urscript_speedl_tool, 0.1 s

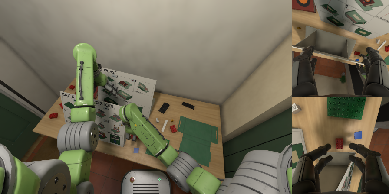R -70 756 262, 1 100 -1, -21 -1 -98, 45, tips 18 -31 146, 18 31 146, -18 30 147, -18 -30 146. L -234 557 414, 0 100 0, 100 0 -1, 126, tips 18 74 147, 18 -74 147, -18 -74 147, -18 74 147. Base. Head 0 55. Camera 859, 0 82 57, 100 0 0

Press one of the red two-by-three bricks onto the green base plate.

speedl(in_tool([-0.006, -0.006, 0.067, 0.00, 0.00, 0.00]), a=5) # right
rq_move(164) # right
set_thumb([0.000, 0.000, 0.000]) # right
set_index([0.000, 0.000, 0.000]) # right
set_middle([0.000, 0.000, 0.000]) # right
set_ring([0.000, 0.000, 0.000]) # right
speedl(in_tool([0.000, 0.000, 0.000, 0.00, 0.00, 0.00]), a=5) # left
rq_move(0) # left
set_thumb([0.000, 0.000, 0.000]) # left
set_index([0.000, 0.000, 0.000]) # left
set_middle([0.000, 0.000, 0.000]) # left
set_ring([0.000, 0.000, 0.000]) # left
set_base([0.000, 0.000, 0.00])
set_head([0.00, 0.00])
